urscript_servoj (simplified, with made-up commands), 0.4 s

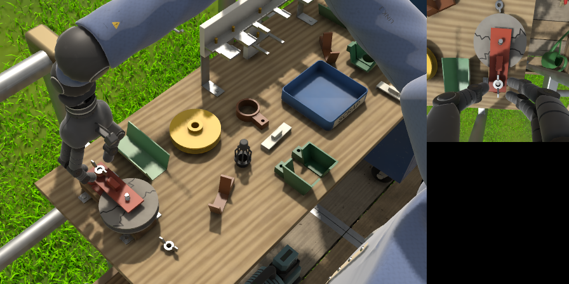R joints 124 -1 -110 94 -66 32 92, 679 221 123, 0 1 -100, -7 100 1, 34, tips 0 -29 176, 15 28 178, -15 28 178. Torso joints 443. Camera 2 493 1066, 46 -41 -79, -67 -75 0
servoj([2.1650, -0.0229, -1.9248, 1.6408, -1.1516, 0.5598, 1.6127])
rq_move(197)
set_thumb([0.000, -0.029, 0.176])
set_index([0.015, 0.028, 0.178])
set_middle([-0.015, 0.028, 0.178])
set_torso([0.443])

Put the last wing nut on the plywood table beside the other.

servoj([2.1532, -0.0154, -1.9256, 1.6591, -1.1487, 0.5443, 1.6213])
rq_move(215)
set_thumb([0.000, -0.024, 0.176])
set_index([0.015, 0.022, 0.178])
set_middle([-0.015, 0.021, 0.178])
